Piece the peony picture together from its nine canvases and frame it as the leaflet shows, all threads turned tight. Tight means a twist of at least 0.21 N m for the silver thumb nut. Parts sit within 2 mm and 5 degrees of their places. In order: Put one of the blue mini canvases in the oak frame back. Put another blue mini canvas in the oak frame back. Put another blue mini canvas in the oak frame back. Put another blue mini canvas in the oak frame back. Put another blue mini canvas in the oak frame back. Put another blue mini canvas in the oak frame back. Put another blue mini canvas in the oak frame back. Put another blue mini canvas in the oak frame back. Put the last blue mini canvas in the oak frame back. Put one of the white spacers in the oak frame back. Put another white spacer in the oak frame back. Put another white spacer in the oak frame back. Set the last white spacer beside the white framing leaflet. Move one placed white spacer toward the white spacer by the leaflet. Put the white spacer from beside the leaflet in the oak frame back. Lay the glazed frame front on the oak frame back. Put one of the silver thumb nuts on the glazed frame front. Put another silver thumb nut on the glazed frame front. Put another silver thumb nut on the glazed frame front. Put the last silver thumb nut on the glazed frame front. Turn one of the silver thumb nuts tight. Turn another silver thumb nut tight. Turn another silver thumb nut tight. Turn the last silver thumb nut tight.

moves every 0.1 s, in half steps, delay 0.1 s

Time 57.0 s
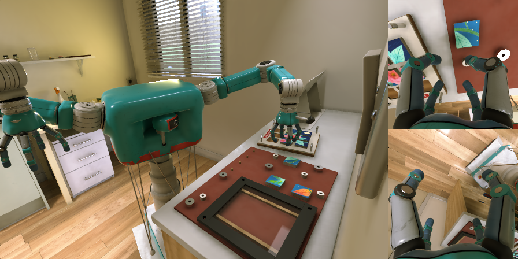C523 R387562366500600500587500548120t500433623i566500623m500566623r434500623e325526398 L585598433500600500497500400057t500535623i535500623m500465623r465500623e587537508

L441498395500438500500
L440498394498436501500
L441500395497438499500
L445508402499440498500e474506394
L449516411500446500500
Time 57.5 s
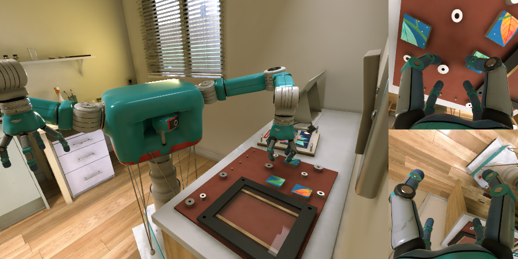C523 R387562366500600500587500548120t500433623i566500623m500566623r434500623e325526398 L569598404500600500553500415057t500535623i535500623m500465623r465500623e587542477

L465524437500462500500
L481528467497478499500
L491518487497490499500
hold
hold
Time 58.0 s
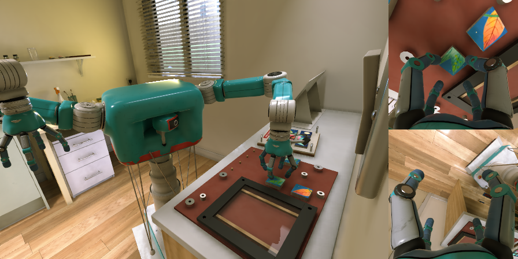C523 R387562366500600500587500548120t500433623i566500623m500566623r434500623e325526398 L562604392500600500573500431057t500535623i535500623m500465623r465500623e581545461

hold
hold
hold
L501508502
L502520504501500502500
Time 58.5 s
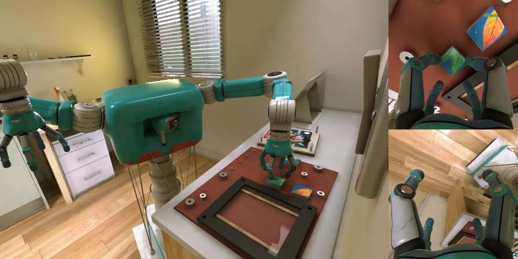C523 R387562366500600500587500548120t500433623i566500623m500566623r434500623e325526398 L562604392500600500573500431057t500535623i535500623m500465623r465500623e582545461

L502530504
L501532502t500496500i496500500m500504500r504500500
L499526503t500495500i495500500r505500500
L498518501t500495500m500505500
L498508501t500495500i495500500m500504500r505500500
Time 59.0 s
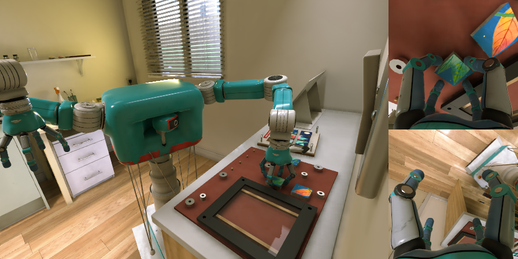C523 R387562366500600500587500548120t500433623i566500623m500566623r434500623e325526398 L562613392499600500573501431051t500532623i532500623m500468623r468500623e582548461

Lt500495500i495500500m500504500r505500500
Lt500499500i499500500m500501500r501500500
Lt500496498i494500498m500507498r507500498
Lt500491497i487500496m500513496r513500496
Lt500488496i483500494m500517494r517500494
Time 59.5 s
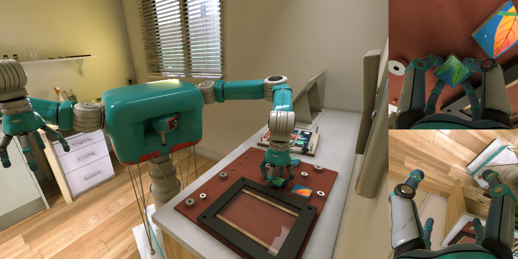C523 R387562366500600500587500548120t500433623i566500623m500566623r434500623e325526398 L562613392500600500573501431046t500529623i530500623m500470623r470500623e582549461

L501494502t500488496
L501474502
L501448506
L511432530500510500500
L524428560500524500500
L536450587500534500500
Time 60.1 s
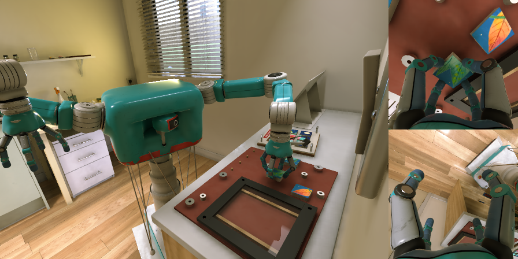C523 R387562366500600500587500548120t500433623i566500623m500566623r434500623e325526398 L563604395500600500571500429045t500529623i529500623m500470623r471500623e583545464

L542474602500540500500
L544492610500542500500
L545496612500544500500
L545496612500544500500
L546496611500544500500
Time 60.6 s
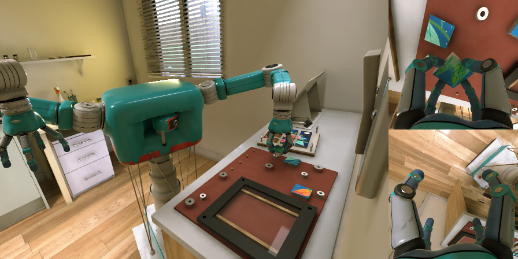C523 R387562366500600500587500548120t500433623i566500623m500566623r434500623e325526398 L575598422500600500540500408045t500529623i529500623m500470623r471500623e589539493

L546498611500544500500
L546498611502544499500
L545498612502544499500
L544498610500544500500
L546498609500542500500
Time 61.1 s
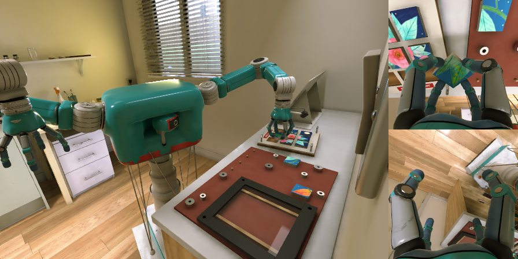C523 R387562366500600500587500548120t500433623i566500623m500566623r434500623e325526398 L587598453500600500499500400045t500529623i529500623m500470623r471500623e582533524

L546498611502544499500e444478579
L546498611502544499500e444484570
L546504609500544500500e446488557
L542518602500540500500
L535530590502536499500
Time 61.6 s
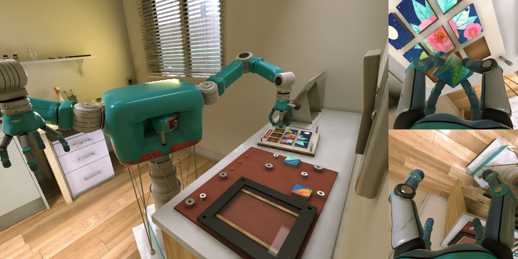C523 R387562366500600500587500548120t500433623i566500623m500566623r434500623e325527398 L600598483500600500460500408045t500529623i529500623m500470623r471500623e566527545

L524538560502524499500
L511536526500512500500
L503522510
hold
L500498500
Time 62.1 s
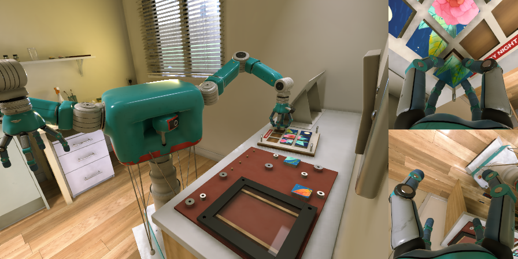C523 R387562366500600500587500548120t500433623i566500623m500566623r434500623e325527398 L606607497500600500443499418045t500529623i529500623m500470623r471500623e563526548

hold
hold
hold
L497508499
L495520498500502500500
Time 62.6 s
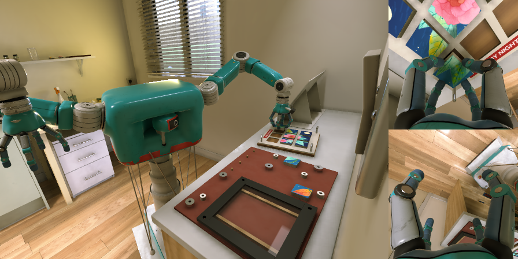C523 R387562366500600500587500548120t500433623i566500623m500566623r434500623e325527398 L606607497500600500443500418045t500529623i529500623m500470623r471500623e563526548

L496520497
L497514499
hold
hold
L500498500
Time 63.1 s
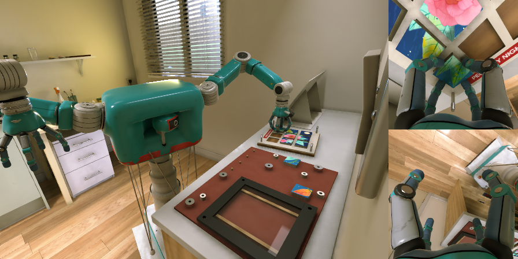C523 R387562366500600500587500548120t500433623i566500623m500566623r434500623e325527398 L605612497500600500443500418045t500529623i529500623m500470623r471500623e564527547

hold
Lt500492497i488500496m500512496r512500496
L501500502t500497499i496500499m500504499r504500499
L499500503t500501500i501500500m500499500r499500500
Lt500502500i502500500m500498500r498500500
L499498503t500503500i503500500m500497500r497500500
L499496503i503500500
L498490501m500499500
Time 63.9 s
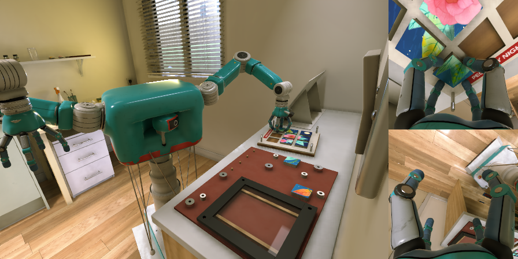C523 R387562366500600500587500548120t500433623i566500623m500566623r434500623e325527398 L605612497500600500442500418051t500532623i531500623m500468623r468500623e564527547

L499470498i502500500
L498450492501494502500t500503500i503500500m500498500r498500500
L491440462501478502500r498500500e507504496
L485442429500462500500r498500500e526510480
L482462401500448500500e544512459
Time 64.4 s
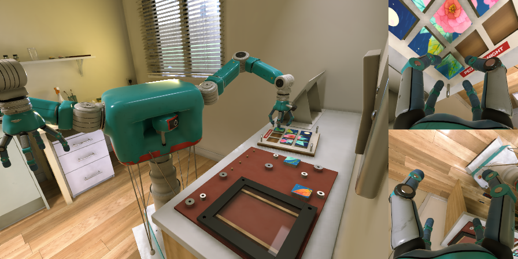C523 R387561366500600500587500548120t500433623i566500623m500566623r434500623e325526398 L604602493499600500449500414055t500534623i534500623m500466623r466500623e563526547

L478484388500438500500r499500500
L476496384500436500500m500499500
L476498384500436500500
L475498382500434500500
L477498381498434501500
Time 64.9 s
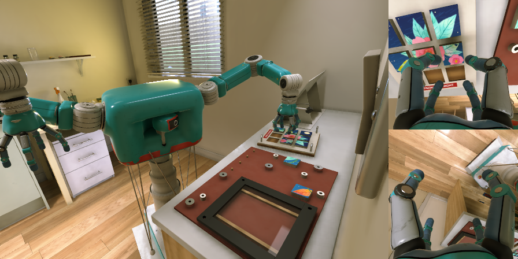C523 R387562366500600500587500548120t500433623i566500623m500566623r434500623e325527398 L597598460500600501508501400057t500535623i535500623m500464623r465500623e578531531

L478498383498436501500
L477498386500436500500e532520393
L475506391500438500500
L479514403499446498500
L486526433499462498500
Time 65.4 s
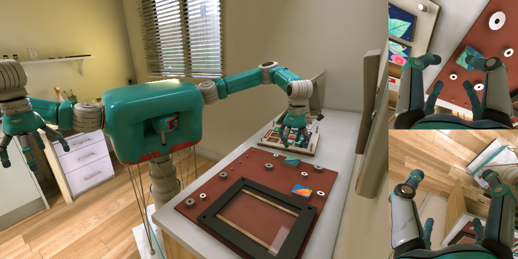C523 R387562366500600500587500548120t500433623i566500623m500566623r434500623e325526398 L592598431499600500558501419058t500535623i535500623m500464623r465500623e588538503

L492530463500478500500
L495518487498490501500
L499504498
hold
hold
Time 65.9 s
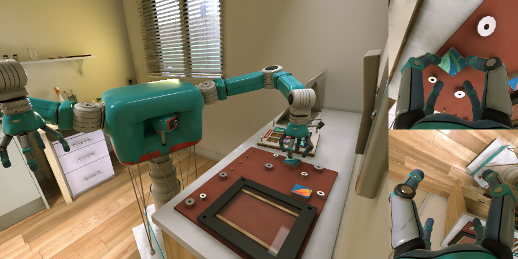C523 R387562366500600500587500548120t500433623i566500623m500566623r434500623e325526398 L590604421499600500573501432058t500535623i535500623m500464623r465500623e589542493

L496508502
L496520505501500497500
L497530504
L499532503t500496500i496500500m500504500r504500500
L498528501t500495500r505500500
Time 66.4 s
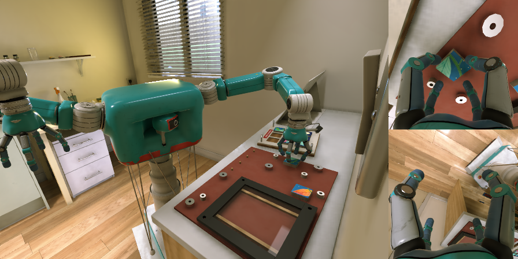C523 R387562366500600500587500548120t500433623i566500623m500566623r434500623e325526398 L589610422500600500573500432057t500535623i535500623m500464623r465500623e590544492

L498518501t500495500i496500500m500504500r505500500
L498508501t500495500i496500500m500504500r505500500
Lt500495500i496500500m500504500r505500500
Lt500501500i499500500m500501500r501500500
Lt500496498i494500498m500506498r506500498
Lt500491497i488500496m500512496r513500496
L501498502t500487495i483500494m500517494r517500493
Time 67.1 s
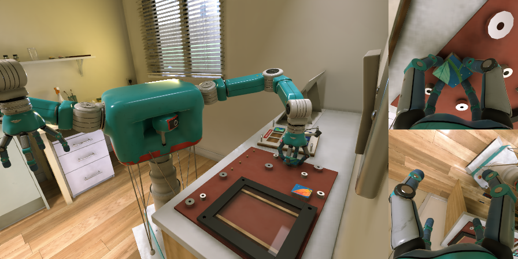C523 R387562366500600500587500548120t500433623i566500623m500566623r434500623e325526398 L589613422500600500573500432047t500529623i530500623m500469623r470500623e590545492

L501494502t500488496m500516495r517500494
L501472502500502500500
L499448507500506500500
L503432537500522500500
L508430568500544500500
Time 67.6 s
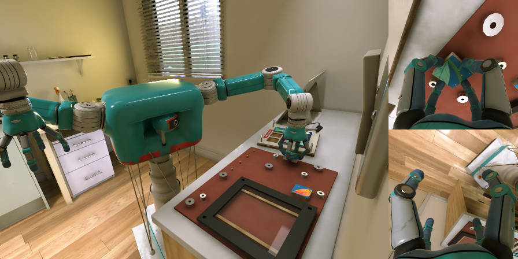C523 R387562366500600500587500548120t500433623i566500623m500566623r434500623e325526398 L589606423500600500570500429045t500528623i530500622m500470622r471500623e590544493

L511450596500562500500
L513476615500574500500
L514492621501580502500
L514496623501582502500
L514498621500580500500
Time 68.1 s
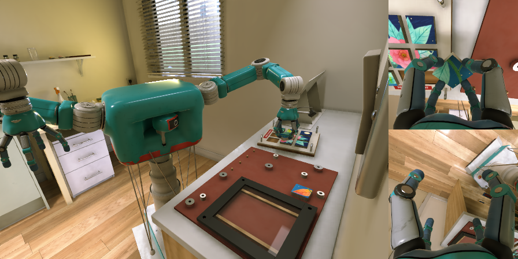C523 R387562366500600500587500548120t500433623i566500623m500566623r434500623e325526398 L593598452500600500513500401045t500528623i530500622m500470622r471500623e584535519

L513504620500580500500
L512516613502576499500e440478576
L511530600502566499500e450488560
L509538565500544500500
L503538532500522500500
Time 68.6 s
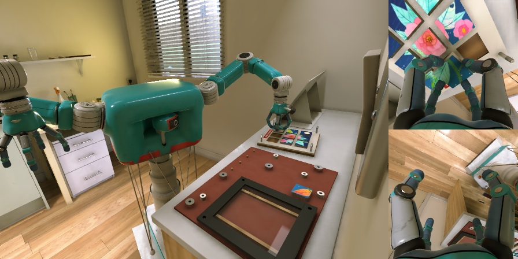C523 R387561366500600500587500548120t500433623i566500623m500566623r434500623e325526398 L596603481500600500449500414045t500528623i530500622m500470622r471500623e568528543

L501524511501510502500
hold
hold
hold
hold
L498510501499498498500
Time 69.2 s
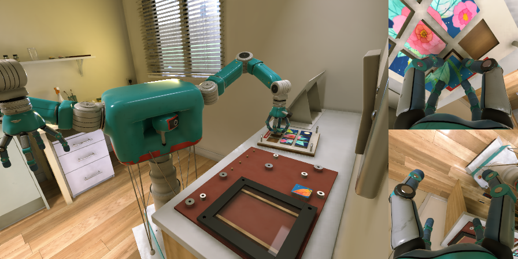C523 R387562366500600500587500548120t500433623i566500623m500566623r434500623e325526398 L596607484499600500443500418045t500528623i530500622m500470622r471500623e567527544

L497520499
L497520499
L498514501
L499506503
L500502500
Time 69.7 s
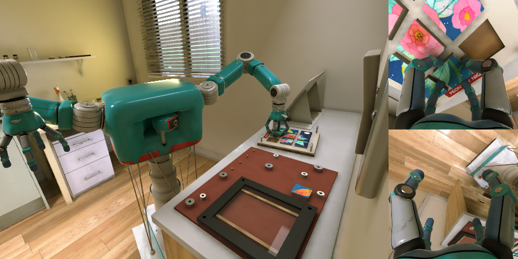C523 R387562366500600500587500548120t500433623i566500623m500566623r434500623e325526398 L596611484500600500444500417045t500528623i530500622m500470622r471500623e568528543

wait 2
Lt500492497i488500496m500512496r512500496
L498500501t500497499i496500499m500504499r504500499
Lt500501500i501500500m500499500r499500500
L496498502500500500500t500502500i502500500m500498500r498500500
L496496502t500503500i503500500m500497500r498500500
L498490501t500502500
L499470498500498500500
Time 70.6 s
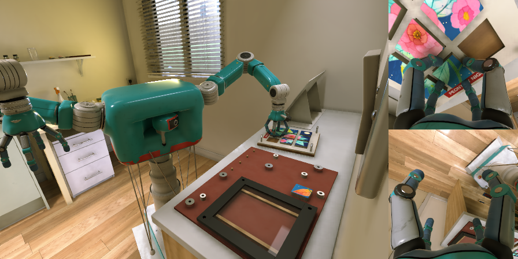C523 R387562366500600500587500548120t500433623i566500623m500566623r434500623e325526398 L596612484501600500443500418049t500531623i532500623m500468622r469500623e568527543

L497448490500492500500t500502500i502500500m500497500r497500500
L493440461500468500500t500503500m500498500r496500500
L489444427500442500500
L484464405501424502500t500502500
L482484397498416501500i501500500
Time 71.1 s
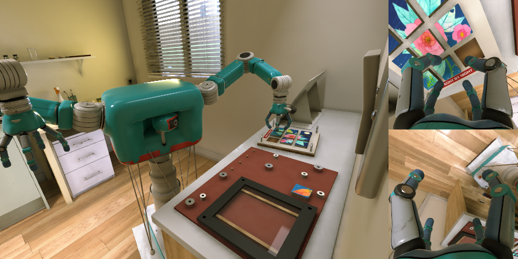C523 R387561366500600500587500548120t500433623i566500623m500566623r434500623e325526398 L594600475501600500465500406055t500534623i534500623m500465622r466500623e570528540

L481494395498412501500
L481496395500412500500
L480498393500414500500
L481498395500414500500e535524403
L481498395500412500500e525516397
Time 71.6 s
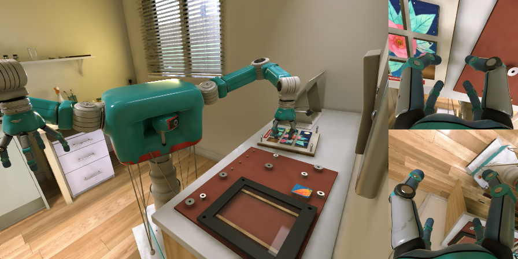C523 R387562366500600500587500548120t500433623i566500623m500566623r434500623e325526398 L589598446500600501543500410056t500535623i535500623m500465622r465500623e585536517

L481496395500412500500e517516394
L481498395500412500500
L481498395500412500500
L480498396499412498500
L480498396499412498500
